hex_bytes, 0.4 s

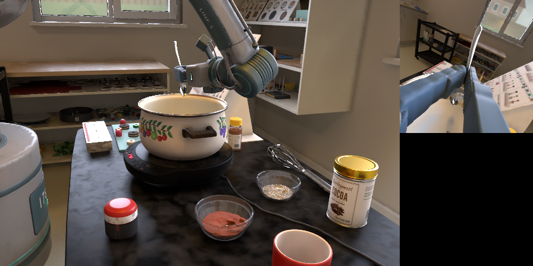R -42 132 867, -59 13 79, 79 -8 60, 3. Base. Camera 397, 1 32 95, 100 -2 0

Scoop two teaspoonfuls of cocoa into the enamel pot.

84E705617A32678712FFF800800800
